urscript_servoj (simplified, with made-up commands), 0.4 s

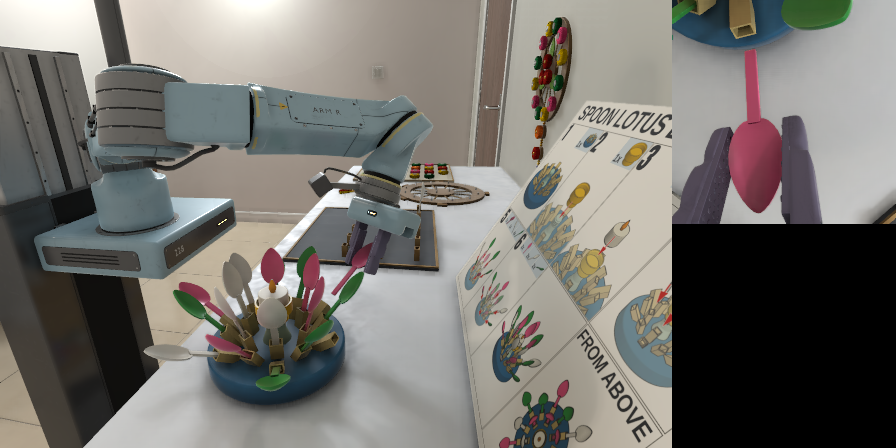R joints 49 80 81 88 146 -137 -142, 575 -176 84, -28 -34 -90, -77 64 0, 30. Torso joints 520. Camera 663 -674 315, -21 92 -33, 98 21 -4
servoj([0.8548, 1.3956, 1.4183, 1.5367, 2.5526, -2.3836, -2.4747])
rq_move(148)
set_torso([0.520])

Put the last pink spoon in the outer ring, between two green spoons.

servoj([0.8697, 1.4009, 1.4190, 1.5425, 2.5392, -2.3805, -2.4850])
